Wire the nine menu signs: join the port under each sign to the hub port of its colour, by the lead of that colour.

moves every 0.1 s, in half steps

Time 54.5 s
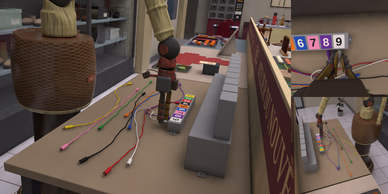C520 R523613504499600501469501405010e476454533

R521492495
R529490492
R535490490
R536488489
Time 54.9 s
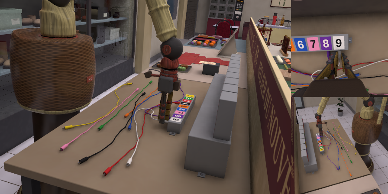C520 R524613503497600502468501405010e477456533

R536488489
hold
R518490494
R506494498
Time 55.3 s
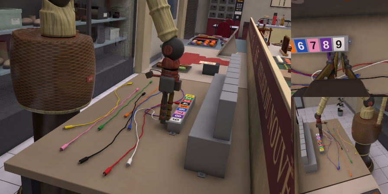C520 R524613503498600501468501405010e478456533

R498494501
R494496505
R492494506
hold
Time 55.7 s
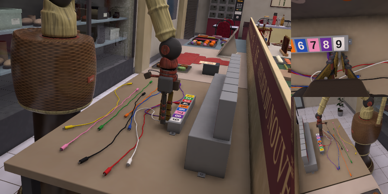C520 R524613503500600500469500405010e476454534

R494494505
hold
R497494502
hold
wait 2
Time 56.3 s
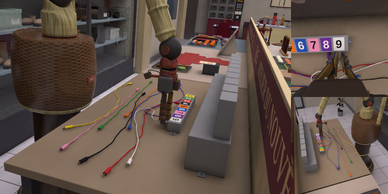C520 R524613503500600500469500405010e476454534

R495494504500500500515
hold
hold
hold
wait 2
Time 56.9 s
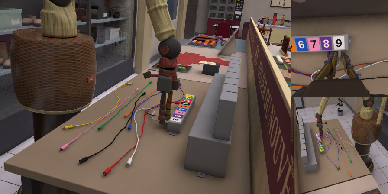C520 R524613503500600500469500405022e476454534

hold
hold
hold
R496494501
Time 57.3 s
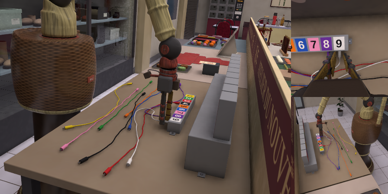C520 R524613503500600500469500405025e476454534

R492488503
R491470504
R486450505
R478440504500510500500
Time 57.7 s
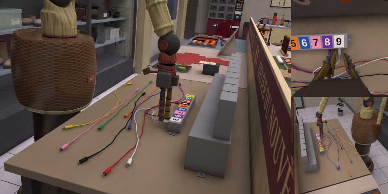C520 R522608504500600500469500405025e474449535

R467444502500524500500
R459462498501542502500
R453482492501554502500
R450494489501562502500
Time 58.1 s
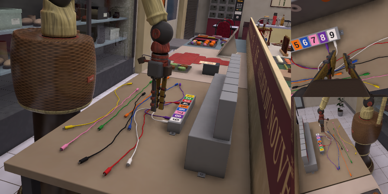C520 R514600503500600500444500417025e467442535

R450496489500566500500
R449496490500566500500
R448496493500566500500
R447496491500566500500
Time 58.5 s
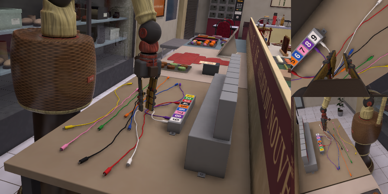C520 R504600501501600500412501453025e462439533

R449496490500566503500
R451506493500562503500
R458518493500554500500
R468534496500540500500
